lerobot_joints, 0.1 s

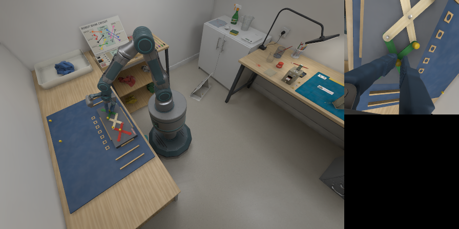R joints 22 4 130 12 30 59, 443 -138 903, 30 -1 -96, 96 -1 30, 13. Torso joints 48. Base. Camera 406 668 1778, -31 -46 -83, -81 59 -2
{"j1.pos": 21.9, "j2.pos": 4.2, "j3.pos": 130.3, "j4.pos": 12.0, "j5.pos": 29.8, "j6.pos": 59.1, "grip.pos": 14, "t1.pos": 47.6, "forward.pos": 0.0, "left.pos": 0.0, "turn_left.pos": 0.0}

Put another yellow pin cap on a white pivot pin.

{"j1.pos": 21.8, "j2.pos": 4.8, "j3.pos": 130.7, "j4.pos": 12.3, "j5.pos": 28.8, "j6.pos": 58.8, "grip.pos": 10, "t1.pos": 47.7, "forward.pos": 0.1, "left.pos": 0.0, "turn_left.pos": 0.0}
